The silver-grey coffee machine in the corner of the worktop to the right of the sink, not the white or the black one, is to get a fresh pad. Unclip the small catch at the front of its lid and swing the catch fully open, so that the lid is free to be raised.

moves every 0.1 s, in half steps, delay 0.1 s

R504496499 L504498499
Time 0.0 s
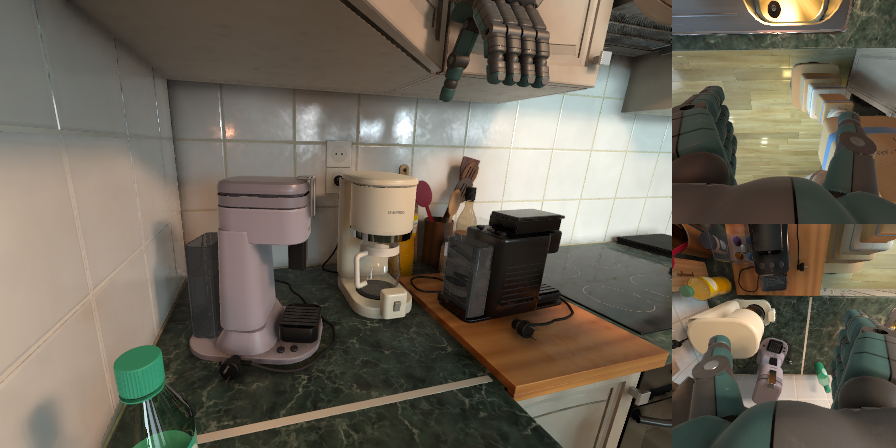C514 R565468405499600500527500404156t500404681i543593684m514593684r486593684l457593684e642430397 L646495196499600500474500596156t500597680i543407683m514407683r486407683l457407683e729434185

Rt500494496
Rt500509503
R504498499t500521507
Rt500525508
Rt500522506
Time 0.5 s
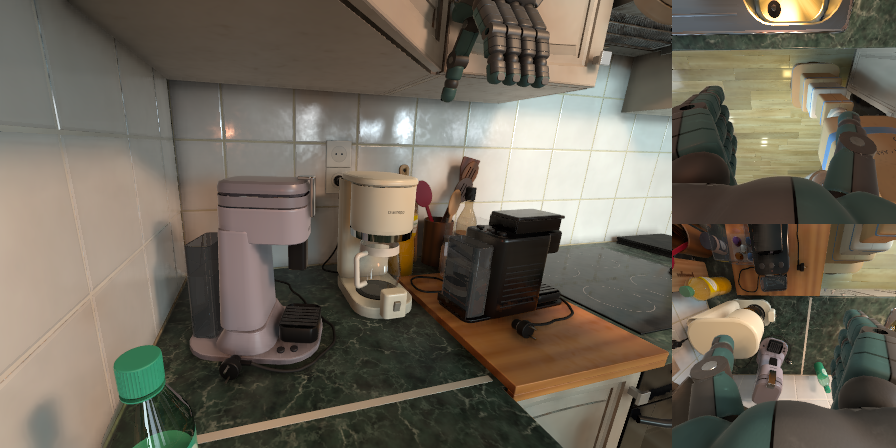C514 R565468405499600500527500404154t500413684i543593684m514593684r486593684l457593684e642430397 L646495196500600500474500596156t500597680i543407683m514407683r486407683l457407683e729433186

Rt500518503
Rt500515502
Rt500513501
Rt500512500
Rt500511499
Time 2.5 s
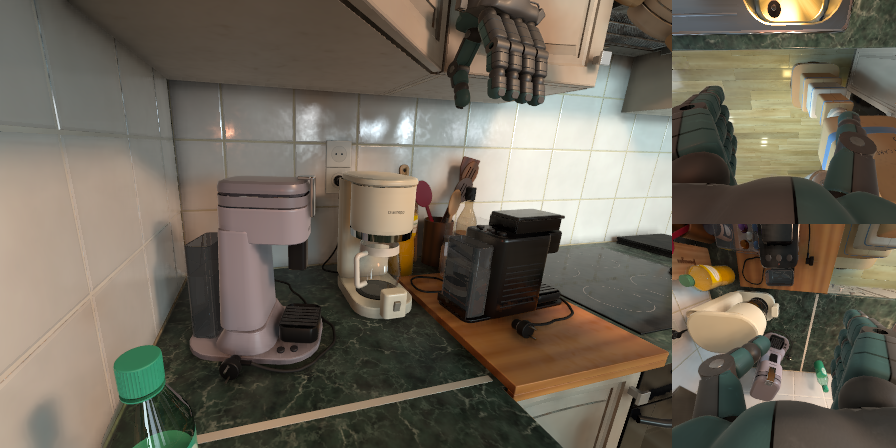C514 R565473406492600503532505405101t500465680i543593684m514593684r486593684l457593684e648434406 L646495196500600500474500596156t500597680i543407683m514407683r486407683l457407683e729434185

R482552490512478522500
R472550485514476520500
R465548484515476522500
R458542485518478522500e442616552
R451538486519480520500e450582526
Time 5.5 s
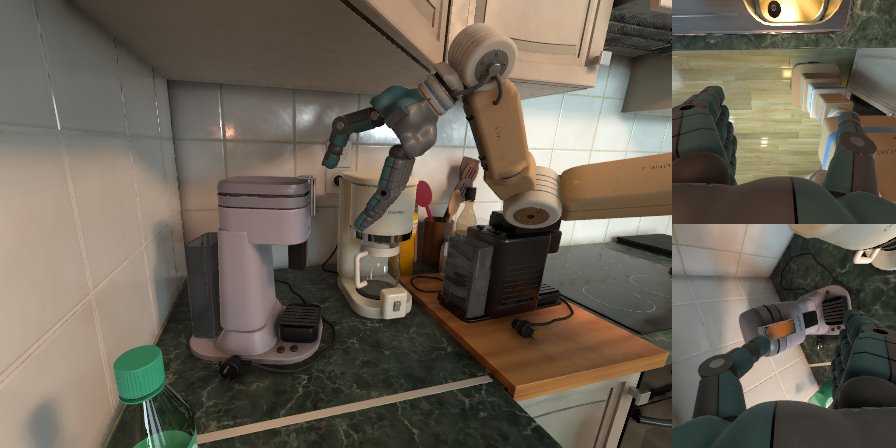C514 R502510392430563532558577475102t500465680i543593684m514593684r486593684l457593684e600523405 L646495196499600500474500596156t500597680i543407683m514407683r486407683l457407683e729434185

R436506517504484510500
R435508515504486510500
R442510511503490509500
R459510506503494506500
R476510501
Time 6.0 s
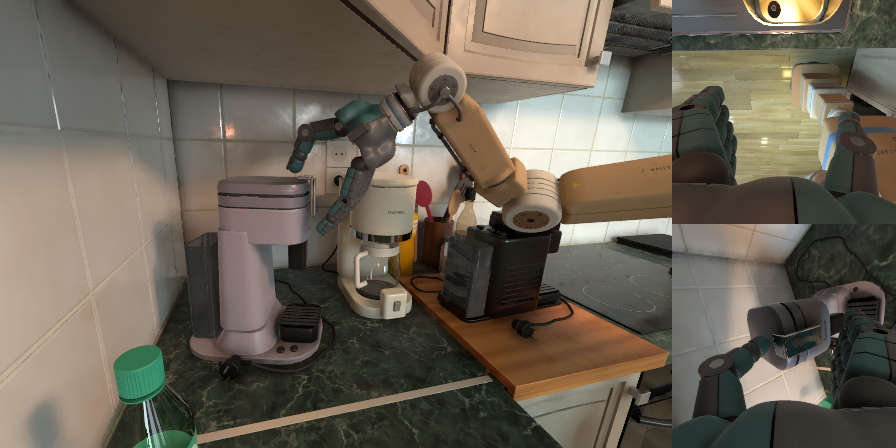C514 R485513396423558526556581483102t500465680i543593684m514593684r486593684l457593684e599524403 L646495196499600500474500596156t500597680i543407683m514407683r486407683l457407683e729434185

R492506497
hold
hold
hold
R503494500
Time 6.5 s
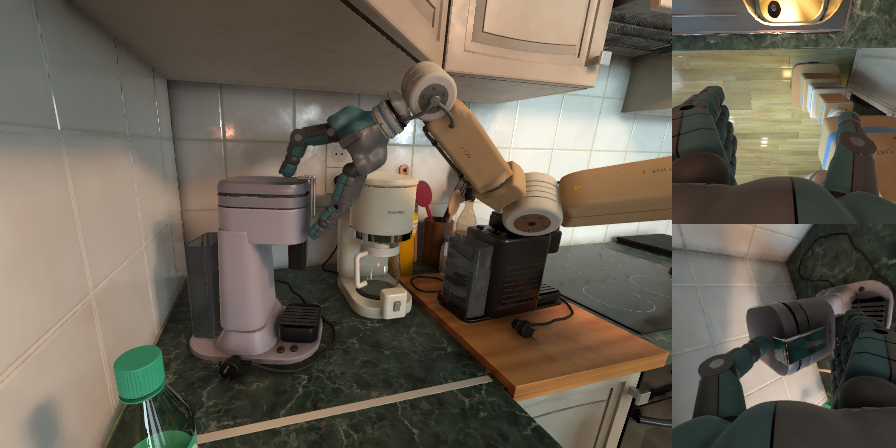C514 R482515396422557526555582484102t500465680i543593684m514593684r486593684l457593684e598526401 L646495196499600500474500596156t500597680i543407683m514407683r486407683l457407683e729434185

hold
R504498499
R509502497
R510504496
R511504497
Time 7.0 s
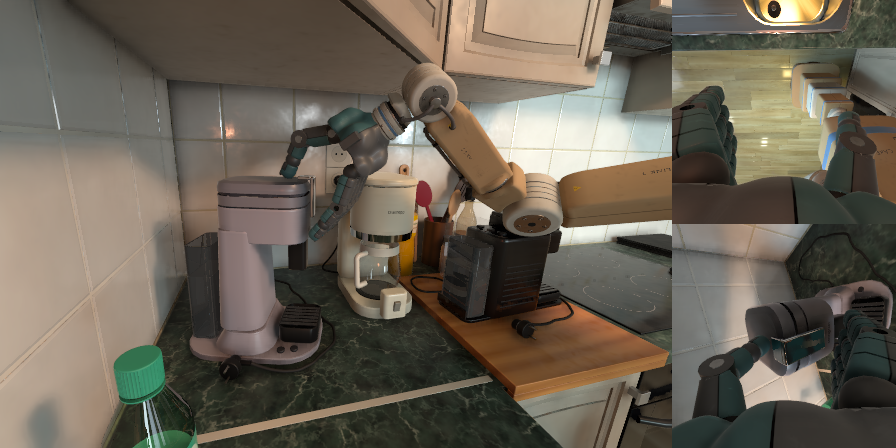C514 R483516396422557526555582484102t500465680i543593684m514593684r486593684l457593684e598526402 L646495196500600500474500596156t500597680i543407683m514407683r486407683l457407683e729434185

R511504497499502499500
R511504497
R514502498497504497500
R517500498499504496500t500505499
R520498498497506494500t500509499
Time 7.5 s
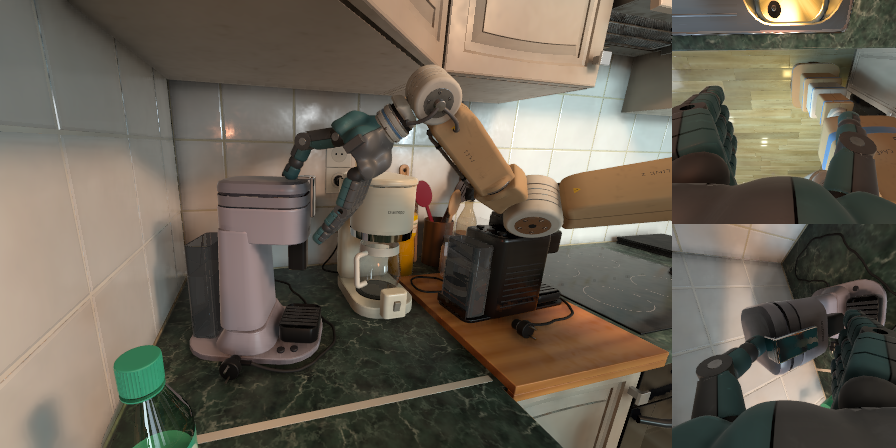C514 R485517395423558527555581482106t500461681i543593684m514593684r486593684l457593684e599527402 L646495196500600500474500596156t500597680i543407683m514407683r486407683l457407683e729434185

R521498496497506494500t500512498
R524496496497506494500t500516496
R531494495496508496500t500521495
R538494494494508494500t500525493
R541496494495510491500t500526492
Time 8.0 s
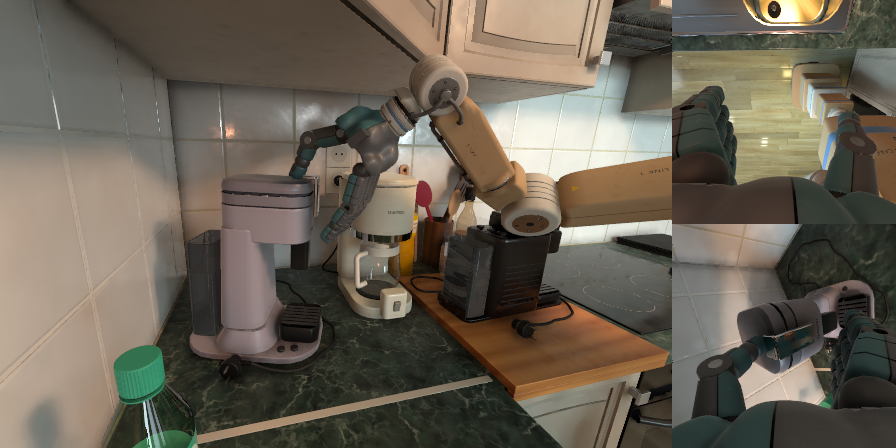C514 R489516394427562529558578477105t500462681i543593684m514593684r486593684l457593684e598526402 L645495196500600500474500596156t500597680i543407683m514407683r486407683l457407683e729434185

R543500493493512490500t500525491
R540508492495512489500t500516494
R536514494495510489500t500506498
R536518494495510489500t500496502
R535522497495510489500t500487504
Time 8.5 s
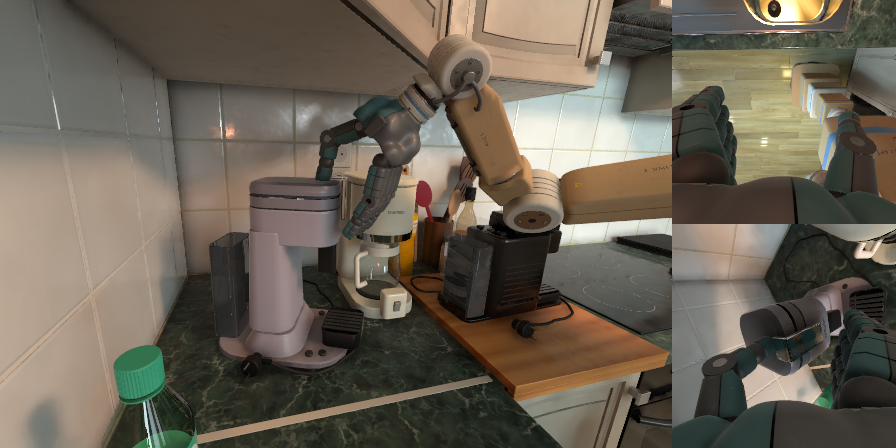C514 R499515393434568533560574468094t500473678i543593684m514593684r486593684l457593684e598524402 L646495196500600500474500596156t500597680i543407683m514407683r486407683l457407683e729434185

R530522499493508490500t500484504
R523520503495506491500t500488503
R517516509t500497502
Rt500509500
Rt500523497
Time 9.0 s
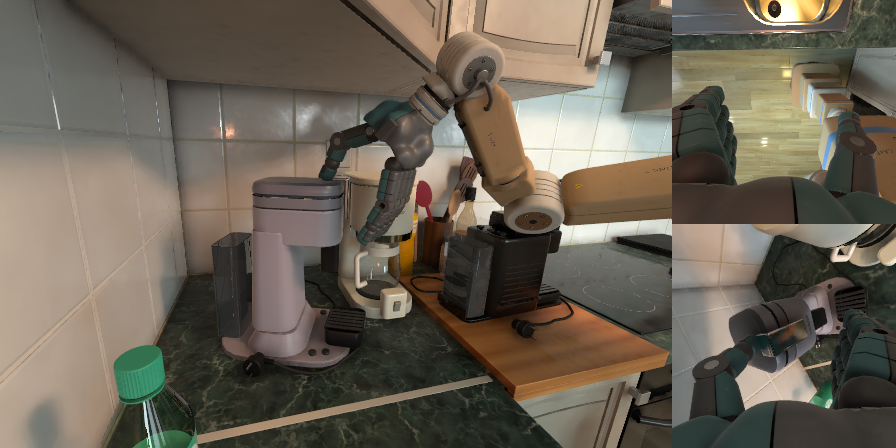C514 R504517391438571533561570464116t500451683i543593684m514593684r486593684l457593684e598525402 L646495195499600500474500597156t500597680i543407683m514407683r486407683l457407683e729434185

R503510509t500529494
Rt500529494
Rt500529493
R508518503497502494500t500528492
Rt500528491
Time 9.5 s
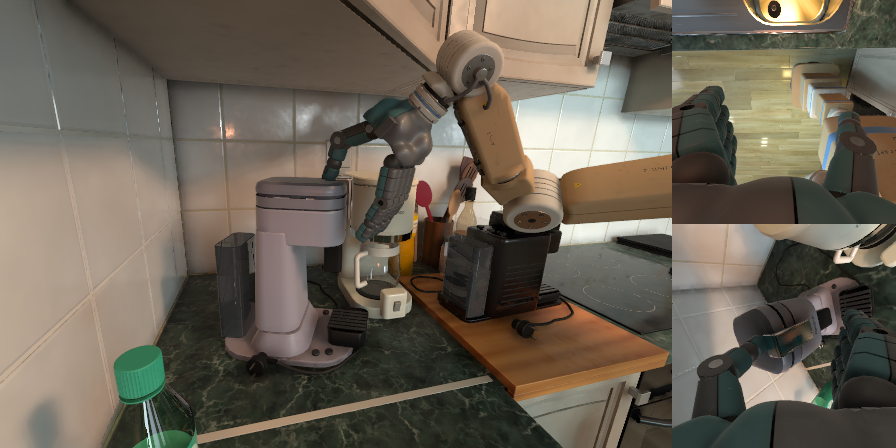C514 R504516392438570534560571464104t500463681i543593684m514593684r486593684l457593684e598524403 L646495196499600500474500596156t500597680i543407683m514407683r486407683l457407683e729434185

Rt500527491
hold
Rt500521494
Rt500517496
R504524499t500513499
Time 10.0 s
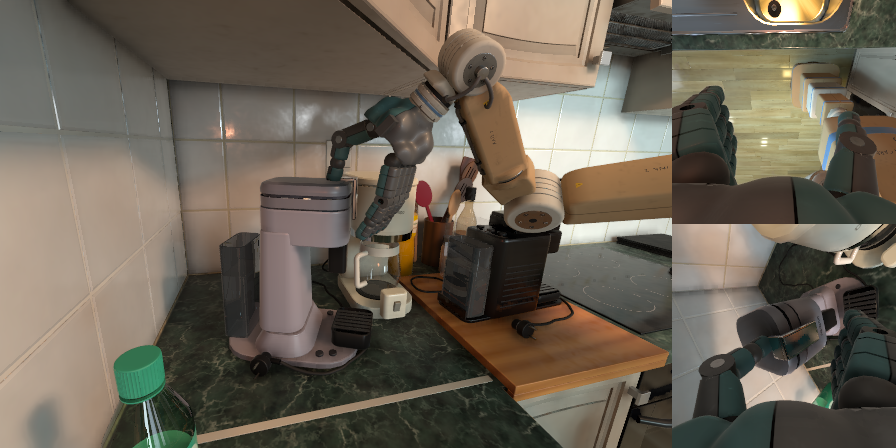C514 R504515392437570535560572464098t500469679i543593684m514593684r486593684l457593684e598525402 L646495196499600500474500596156t500597680i543407683m514407683r486407683l457407683e729434185

R503516500t500510501
R503504500t500507502
R501496501t500503502
R500492500t500499501
R500492500t500494500
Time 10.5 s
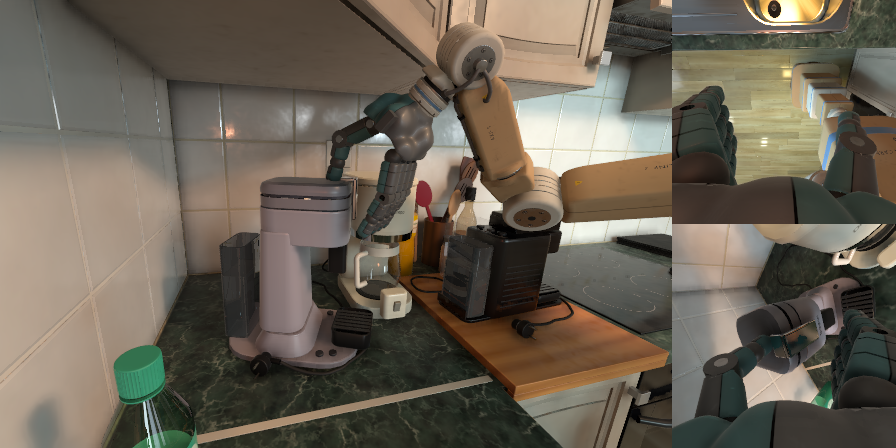C514 R504514392439571534561570463097t500470681i543593684m514593684r486593684l457593684e597523401 L646495196500600500474500596156t500597680i543407683m514407683r486407683l457407683e728433186

Rt500489499
Rt500486497
Rt500495499
Rt500501500
Rt500505500
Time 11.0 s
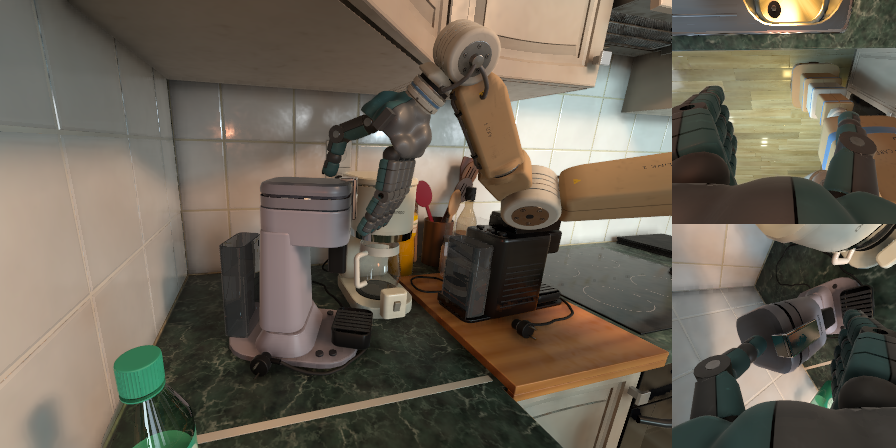C514 R504514392440573534562569463107t500460680i543593684m514593684r486593684l457593684e596522401 L646495196499600500474500596156t500597680i543407683m514407683r486407683l457407683e729434185

hold
R504496499t500503500
hold
hold
hold
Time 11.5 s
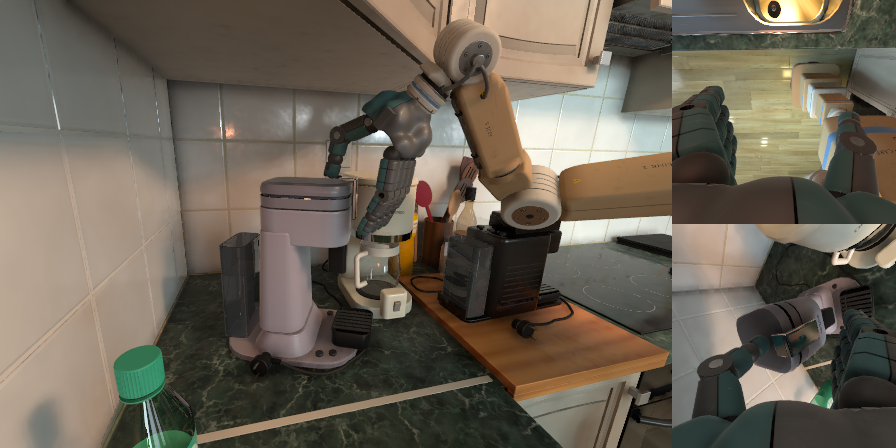C514 R504514392440573534562569463103t500464680i543593684m514593684r486593684l457593684e596522401 L646495196500600500474500596156t500597680i543407683m514407683r486407683l457407683e729434185

R504498499 L506496497
Re499500493 L506492497e494486506
Re500498494 L504484499e494476508
Re503494494 L504478499e494468508
Re504494496 L504474499e494464508
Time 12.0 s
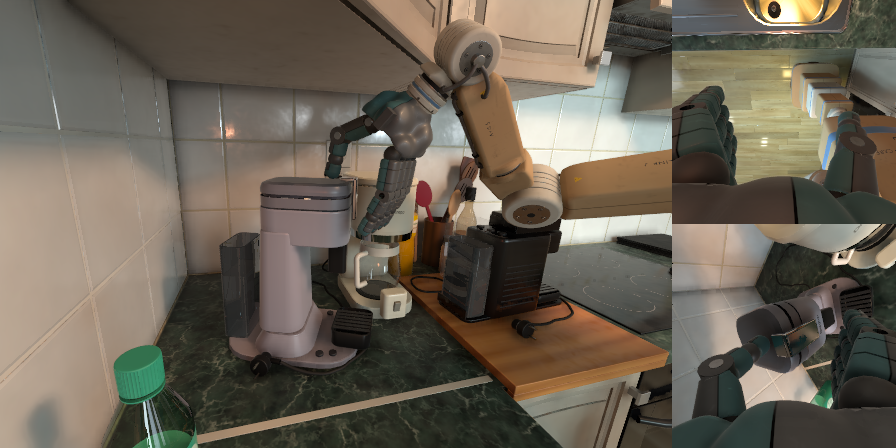C514 R504514392440573534562569463102t500465680i543593684m514593684r486593684l457593684e597522401 L646492196499600500474500596156t500597680i543407683m514407683r486407683l457407683e729432185

Re506492494 L504470499e494460508
Re507490496 L504466499e494456511
R506498500e509488497 L506460497e494452511
Re510488496 L506458497e494450511
Re509486495 L504458499e494450511
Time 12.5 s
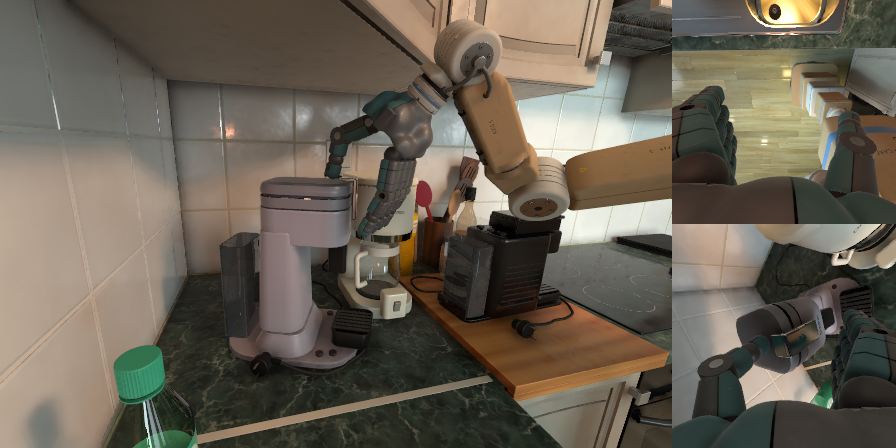C514 R504514392440572534562569463102t500465680i543593684m514593684r486593684l457593684e600518402 L646483196500600500474500596156t500597680i543407683m514407683r486407683l457407683e729423186

Re507486493 L504458499e494450511
Re507486493 L504458499e493450510
Re509486492 L504460499e493450507
Re509484492 L506462497e493452504
R504496499e507486493 L506466497e493458504
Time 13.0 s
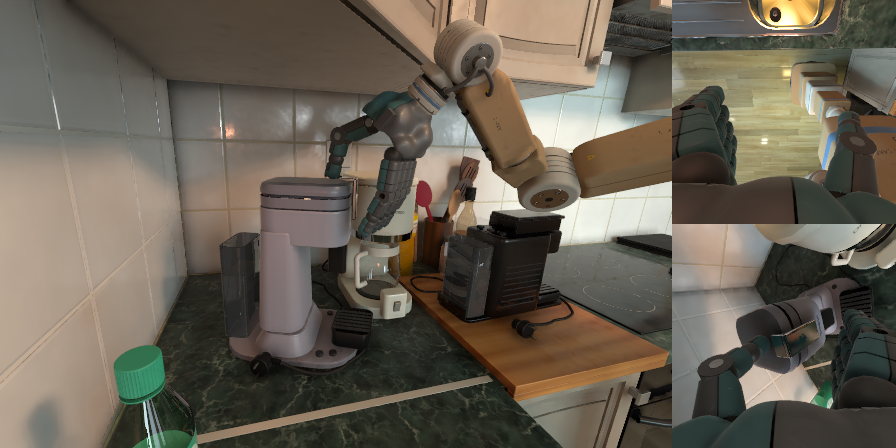C514 R504514392440572534562569463102t500465680i543593684m514593684r486593684l457593684e604514403 L646472196499600500474500596156t500597680i543407683m514407683r486407683l457407683e729411187

Re504490493 L504470496e493462507
Re503492492 L504476499e493468510
R504494499e500494492 L504480499e493474510
Re499496493 L504486499e494480508
L506492497
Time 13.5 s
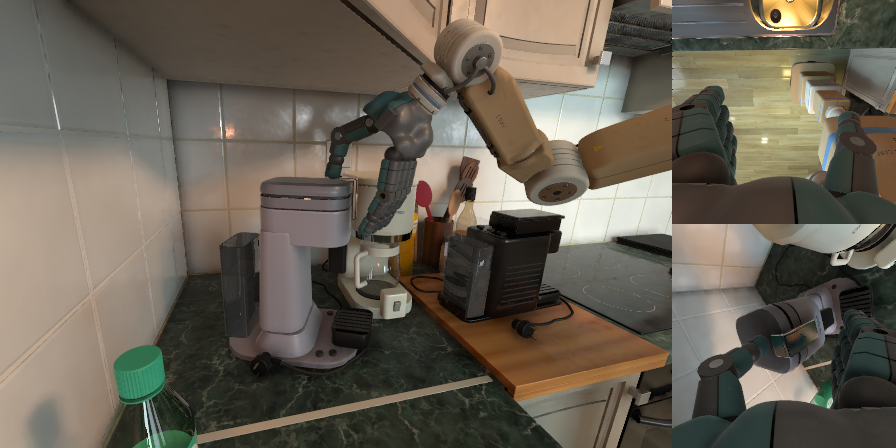C514 R504514392440573534562569463102t500465680i543593684m514593684r486593684l457593684e606510403 L646466196499600500474500596156t500597680i543407683m514407683r486407683l457407683e729403187

L506496497
hold
hold
Ri500498499m500498499r500498499l500498499
Ri500499499m500499499r500499499l500499499
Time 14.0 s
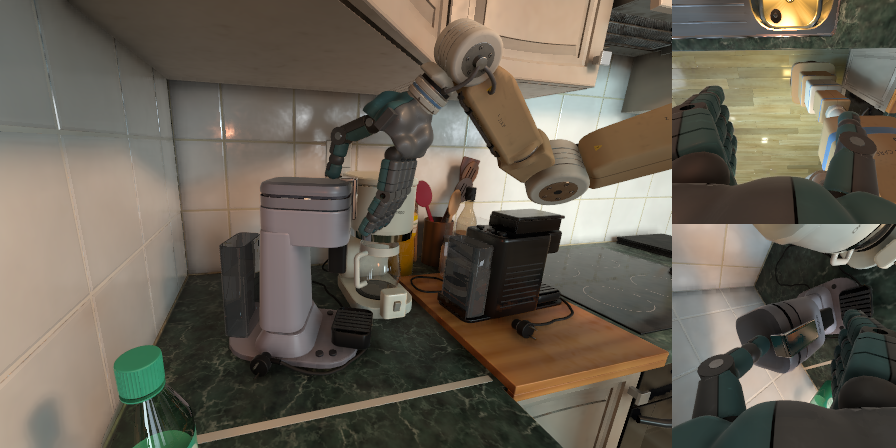C514 R504514392440573534562569463102t500465680i543593684m514593684r486593684l457593684e607510403 L646465196500600500474500596156t500597680i543407683m514407683r486407683l457407683e729403187

Ri500492502m500492502r500492502l500492502
Ri500489503m500489503r500489503l500489503
Ri500489503m500489503r500489503l500489503
Ri500492501m500492501r500492501l500492501
Ri500493501m500493501r500493501l500493501
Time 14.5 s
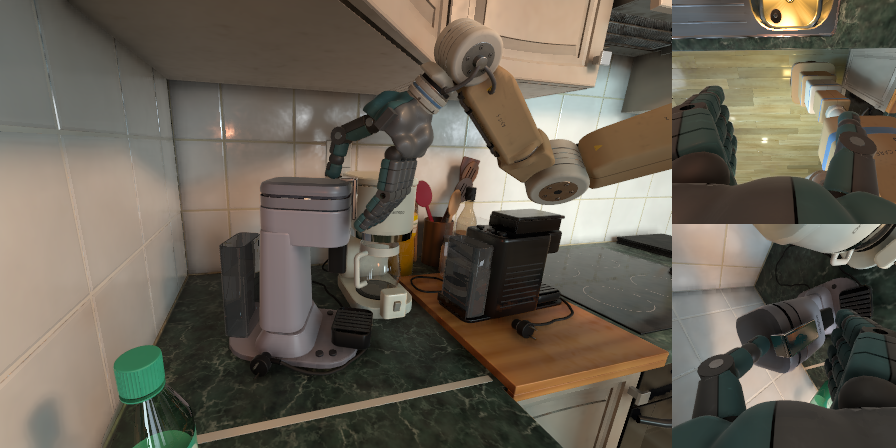C514 R504514392440573534562569463090t500465680i543581686m514581686r486581686l457581686e607510403 L646465196500600500474500596156t500597680i543407683m514407683r486407683l457407683e729403187

Ri500494500m500494500r500494500l500494500
Ri500493500m500493500r500493500l500493500
Ri500494500m500494500r500494500l500494500
Ri500493500m500493500r500493500l500493500
Ri500494500m500494500r500494500l500494500
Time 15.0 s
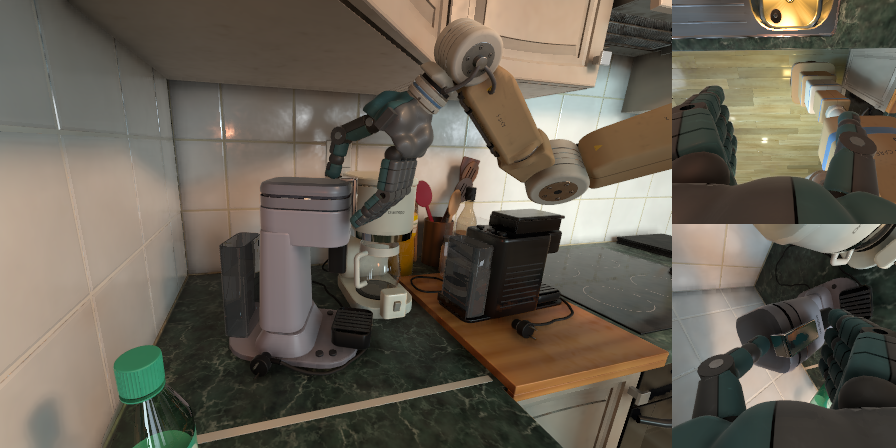C514 R504514392440573534562569463081t500465680i543572686m514572686r486572686l457572686e607510403 L646465196500600500474500596156t500597680i543407683m514407683r486407683l457407683e729403187

Ri500494499m500494499r500494499l500494499
R504498499i500494499m500494499r500494499l500494499
R506500500i500494499m500494499r500494499l500494499
R504502499i500494499m500494499r500494499l500494499
R504500499i500494499m500494499r500494499l500494499
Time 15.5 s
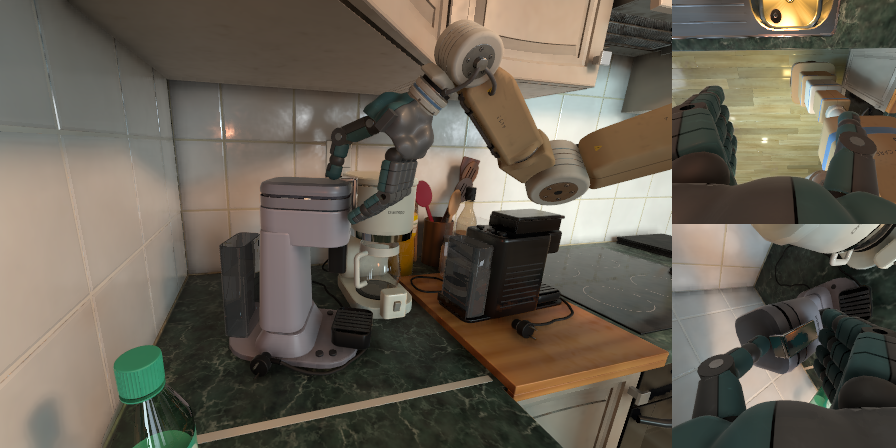C514 R504514392440573534562569463071t500465680i543562685m514562685r486562685l457562685e607510403 L646465196500600500474500596156t500597680i543407683m514407683r486407683l457407683e729403187

Ri500494499m500494499r500494499l500494499
Ri500495499m500495499r500495499l500495499
hold
hold
R506498500500498503500t500501501
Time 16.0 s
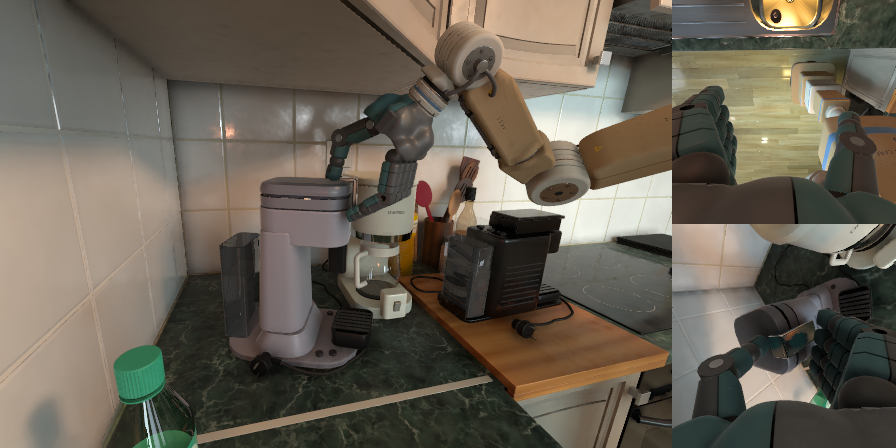C514 R504515392440573534562569463064t500465680i543555684m514555684r486555684l457555684e607511403 L646465196500600500474500596156t500597680i543407683m514407683r486407683l457407683e729403187

R507500502500494506500
R508500503498492510500
R510500502497492511500
R513500502495490515500t500502499
R514498500497488520500t500503498
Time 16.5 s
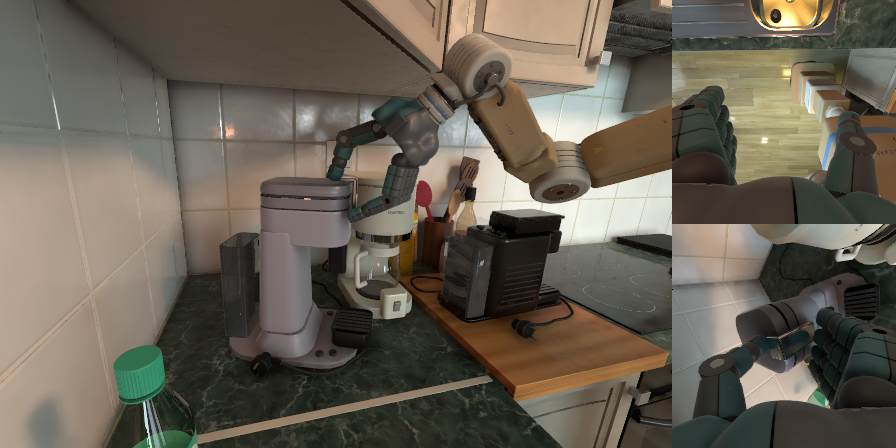C514 R505515392434569530559572465065t500464681i543555684m514555684r486555684l457555684e612511409 L646465196500600500474500596156t500597680i543407683m514407683r486407683l457407683e729403187

R517498500497488523500t500505497
R520498500497488523500t500507496
R521496499498486524500t500509496
R521496499498486524500i500499500m500499500r500499500l500499500
R518498499498488524500t500510498
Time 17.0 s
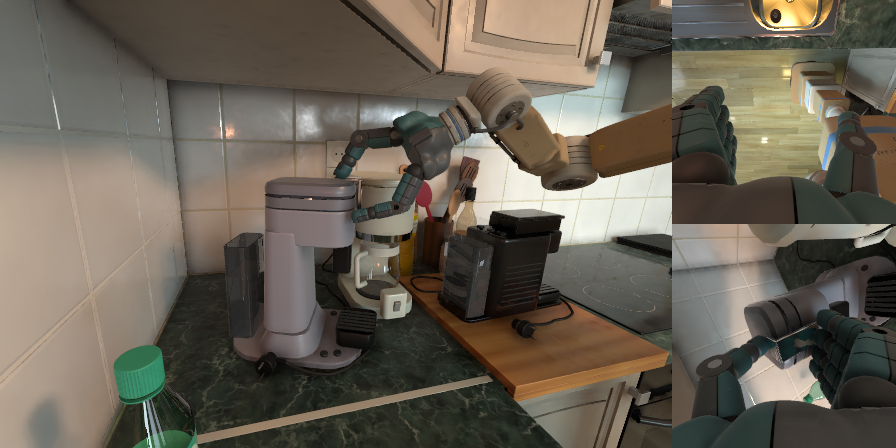C514 R508516392417553518546583470065t500464679i543555684m514555684r486555684l457555684e628506423 L646465196500600500474500596156t500597680i543407683m514407683r486407683l457407683e729403186

R516500499498488521500i500498500m500498500r500498500l500498500
R513502499498490516500t500510500i500497499m500497499r500497499l500497499
R511502500498492513500t500508501
Rt500507501
Rt500506501i500499500m500499500r500499500l500499500
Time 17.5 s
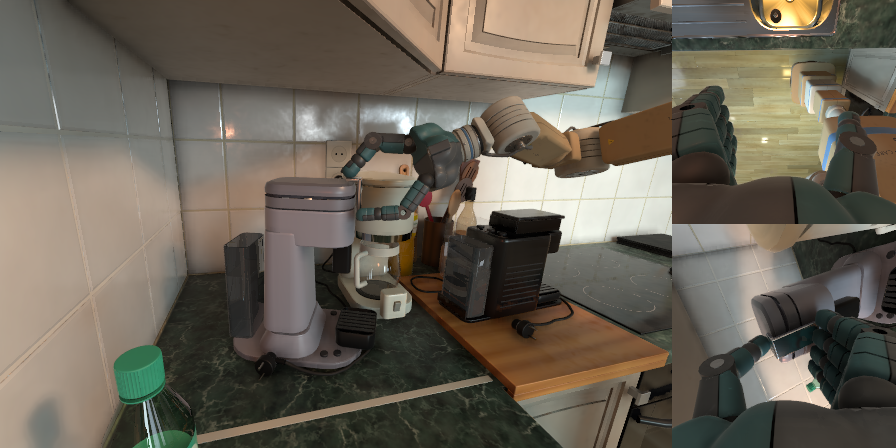C514 R510516392409540510536589473061t500466680i543553683m514553683r486553683l457553683e639501431 L646465196500600500474500596156t500597680i543407683m514407683r486407683l457407683e729402187

R504498499500500500500i500501501m500501501r500501501l500501501
Rt500506499i500503502m500503502r500503502l500503502
Rt500505497i500504502m500504502r500504502l500504502
R503496500499502496500t500504495i500504501r500504501l500504501
R504490499499502490500t500502495i500502500m500502500r500502500l500502500
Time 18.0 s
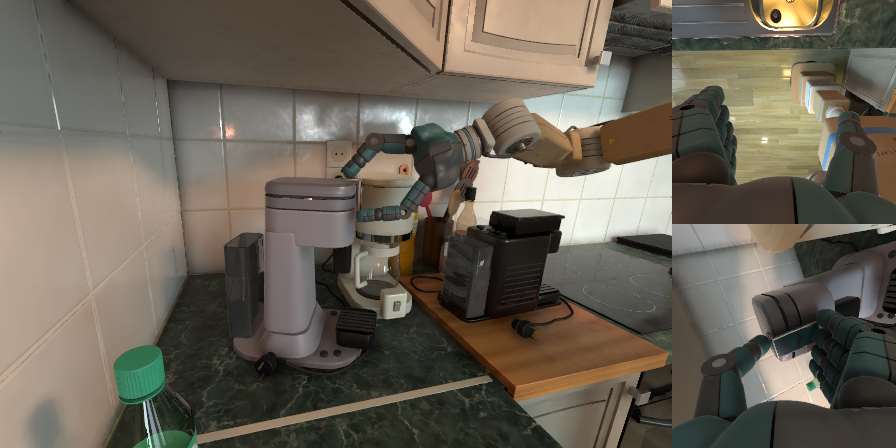C514 R510516392408539510535590473064t500466682i543555684m514555684r486555684l457555684e640500431 L646465196500600500474500596156t500597680i543407683m514407683r486407683l457407683e729402187

R499486499500506483500t500502495i500499499m500499499r500499499l500499499
R493486498501508475500t500500497i500498499m500498499r500498499l500498499
R489488497501510469500t500498500i500498499m500498499r500498499l500498499
R487490498502510468500t500498502
R487492498502510468500t500498504
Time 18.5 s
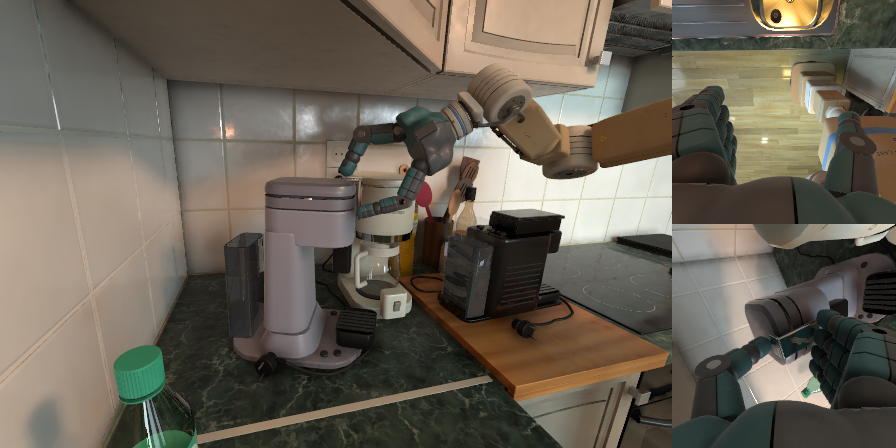C514 R509514392418555515550582470062t500467677i543555684m514555684r486555684l457555684e630501426 L646465196499600500474500596156t500597680i543407683m514407683r486407683l457407683e729402187

R489494500501508472500t500499503
R493494498500506480500
R497494500500504486500
R500494500502504493500
hold
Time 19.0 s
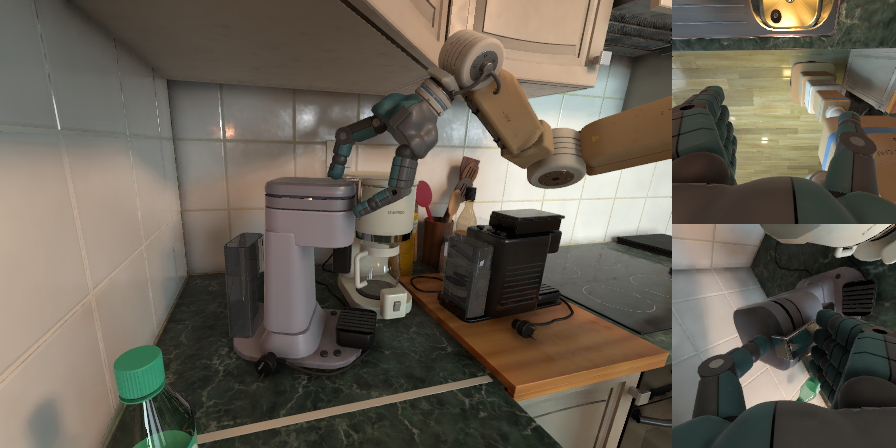C514 R505514393435573520566567467064t500465680i543555684m514555684r486555684l457555684e615504415 L646465196499600500474500596156t500597680i543407683m514407683r486407683l457407683e729403187

hold
hold
Rt500506500
hold
R504496499
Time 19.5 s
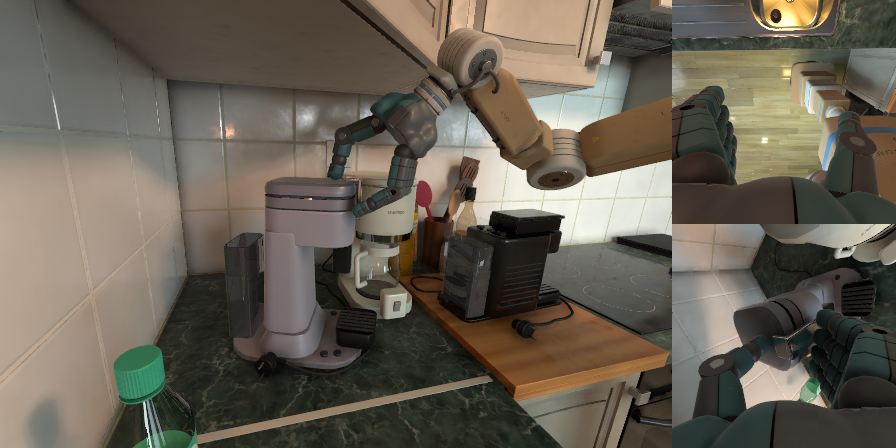C514 R505514392435573521566568467063t500466680i543555684m514555684r486555684l457555684e614504413 L646465196500600500474500596156t500597680i543407683m514407683r486407683l457407683e729403187

hold
Rt500503500
Rt500504500
Rt500505500
Rt500506500
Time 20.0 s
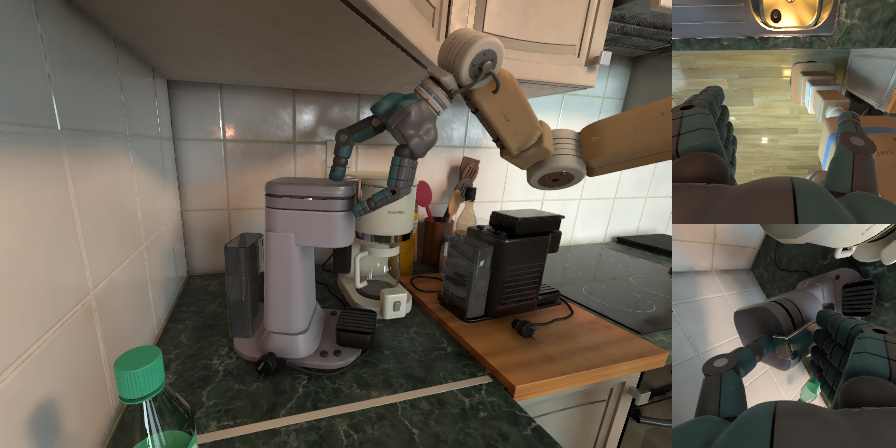C514 R505514392435573521566568467058t500470681i543555684m514555684r486555684l457555684e614504414 L646465196500600500474500596156t500597680i543407683m514407683r486407683l457407683e729403187

Rt500506499
hold
Rt500505498
Rt500504497
Rt500503497
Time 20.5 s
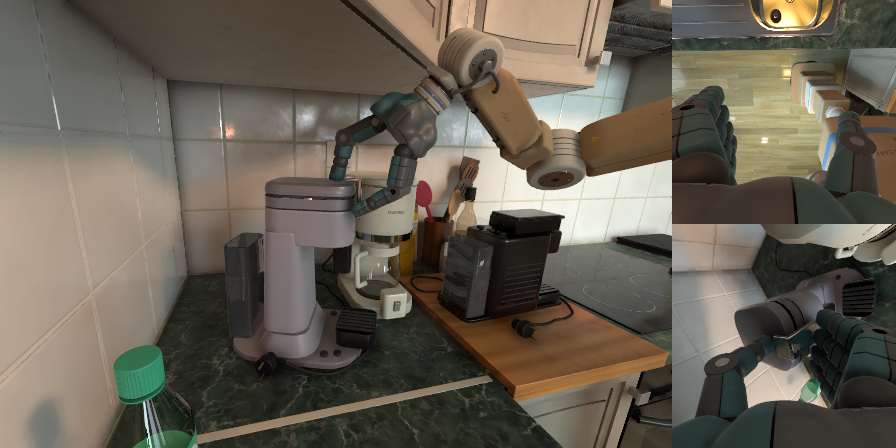C514 R505514393435573521566568467056t500472681i543555684m514555684r486555684l457555684e614504414 L646465196500600500474500596156t500597680i543407683m514407683r486407683l457407683e729403187

R507500499500498506500t500502497
R510502499498498513500t500500498
R514502500500498517500t500499499
R514504500500498517500t500499501
R514504500500496520500t500500502
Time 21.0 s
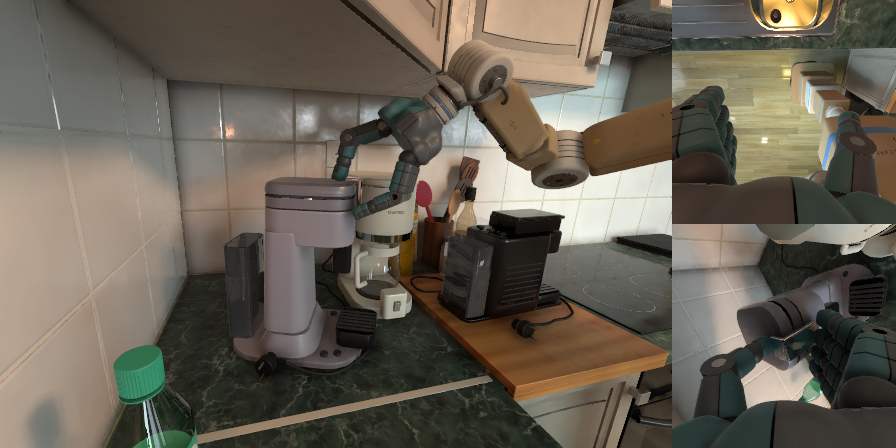C514 R506515392429568520561573468058t500471679i543555684m514555684r486555684l457555684e619505418 L646465196500600500474500596156t500597680i543407683m514407683r486407683l457407683e729403187

R517504500500494520500t500502503
R518504502498494521500t500506503
R518506502498494521500t500511501
R521506502499494523500t500517498
R521508502498492524500t500522493
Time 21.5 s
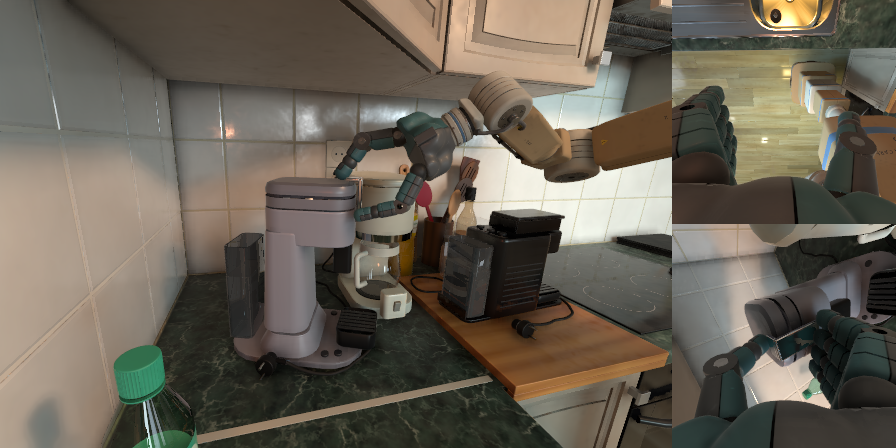C514 R508516392415551515546584471064t500465684i543555684m514555684r486555684l457555684e631503426 L646465196500600500474500596156t500597680i543407683m514407683r486407683l457407683e729403187

R518510502498492524500i500499500m500499500r500499500l500499500
R516512502498492521500t500519493
R510512502498494513500t500517493i500497500m500497500r500497500l500497500
R507512502497496506500t500515493i500496500m500496500r500496500l500496500
Rt500515493i500495500m500495500r500495500l500495500
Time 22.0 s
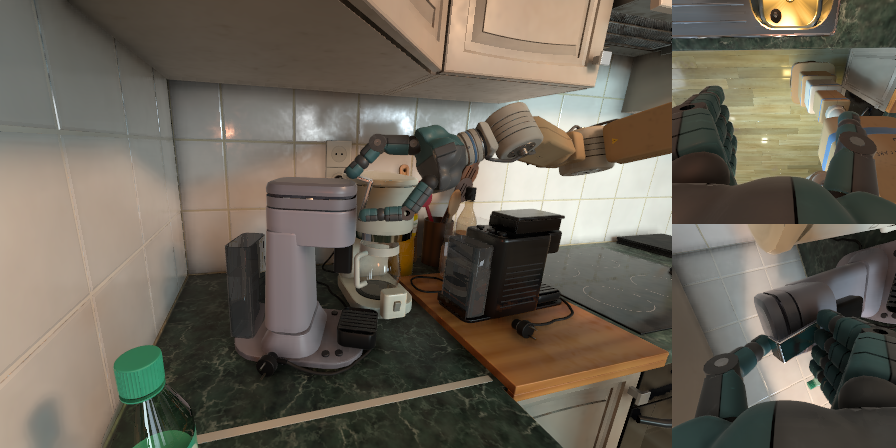C514 R511515392407536508532591474060t500469682i543555683m514555683r486555683l457555683e642500432 L646465196499600500474500596156t500597680i543407683m514407683r486407683l457407683e729402187

hold
Rt500499500i500499500m500499500r500499500l500499500
Rt500497501r500501500l500501500
Rt500497502i500501500m500501500
R501498501t500499502
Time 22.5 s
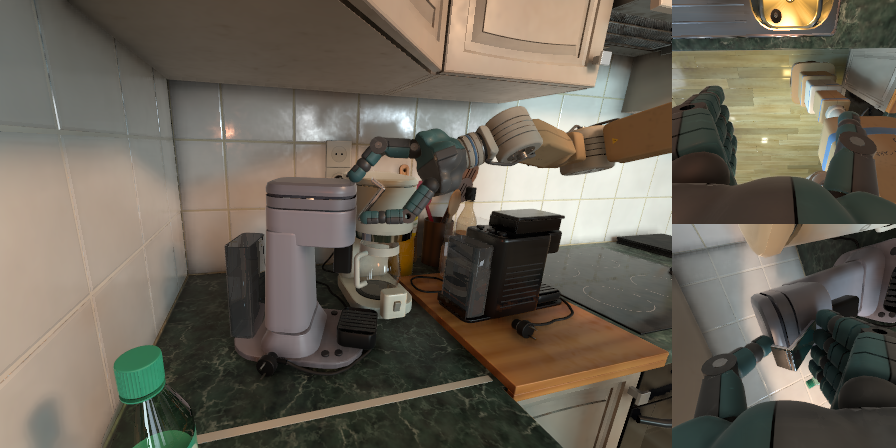C514 R512517392407536507533590473058t500470680i543554683m514554683r486554683l457554683e643500432 L646465196500600500474500596156t500597680i543407683m514407683r486407683l457407683e729402188

R510498502500504497500t500501503
R521498499502506493500t500503502i500501501m500501501r500501501l500501501
R533498497502508487500t500506500m500500501
R540500495502510484500t500510497i500499500m500499500r500499500l500499500
R543502493502510484500t500513494
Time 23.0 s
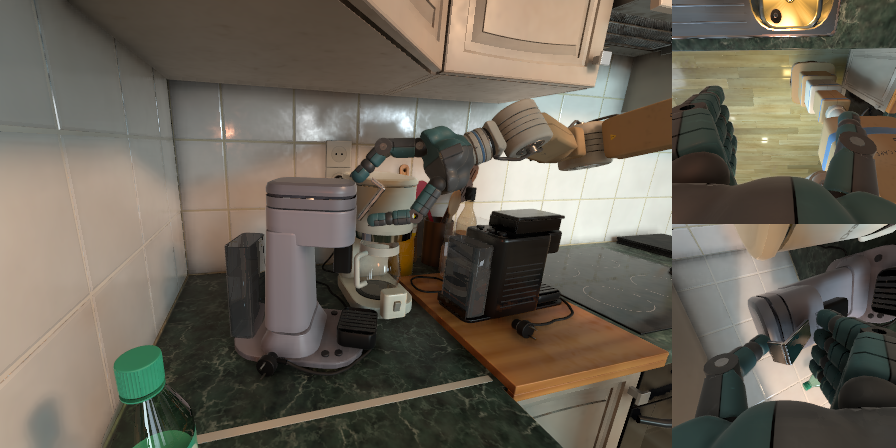C514 R516517392410542512537588472061t500468683i543555684m514555684r486555684l457555684e643497433 L645465196500600500474500596156t500597680i543407683m514407683r486407683l457407683e729402187

R538502491503508486500t500509494
R531502492503508489500t500503497
R524504494502506490500t500495500
R517502495502504493500t500489502
R516502496502504496500t500487503
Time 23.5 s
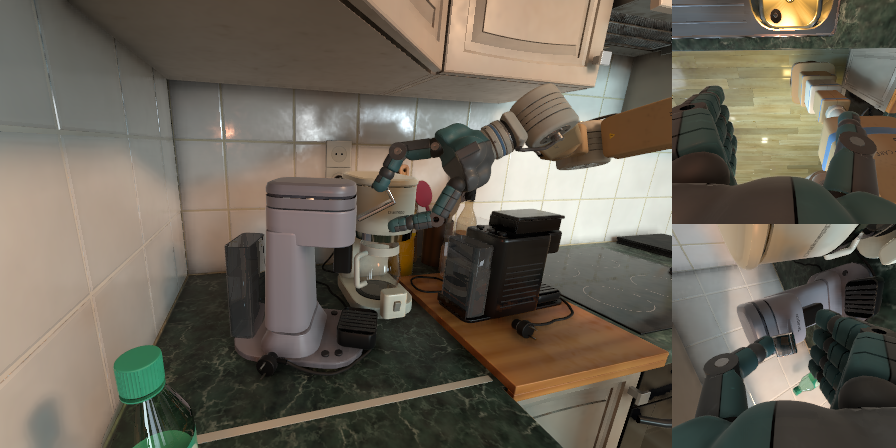C514 R524520390416551519545584471055t500473679i543554684m514554684r486554684l457554684e641497433 L646465196500600500474500596156t500597680i543407683m514407683r486407683l457407683e729402187

Rt500489503
R508496500500500500500t500493503
Rt500502501
Rt500507499
Rt500508498
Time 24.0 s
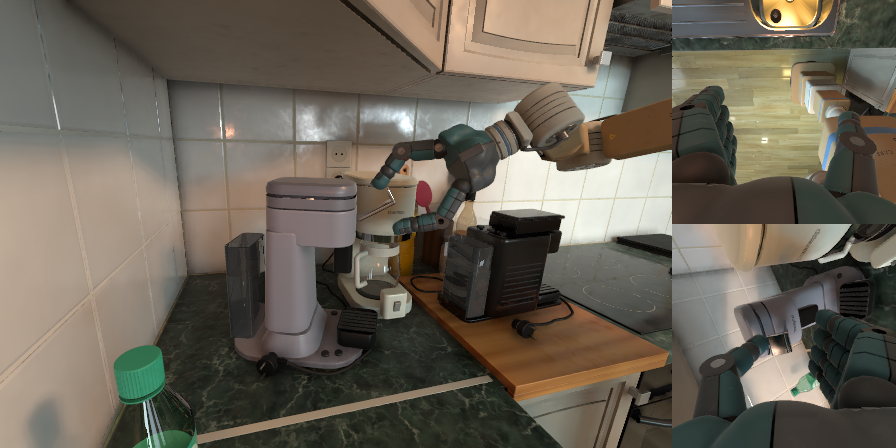C514 R526520390417552520546584471064t500464682i543554684m514554684r486554684l457554684e641497433 L646465196499600500474500596156t500597680i543407683m514407683r486407683l457407683e729402187

R501494499
R501494499t500509497
R501494499t500511496
Rt500513496
Rt500513496
